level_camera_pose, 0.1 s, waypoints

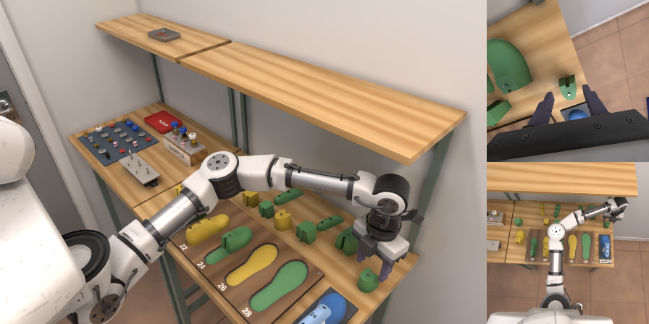R 260 695 511, 0 100 0, 52 0 -85, 55. Base. Camera 765, -3 59 81, 100 6 0
R565674378500600500552500415055 B500500500

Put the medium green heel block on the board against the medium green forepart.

R565677378500600501552501415048
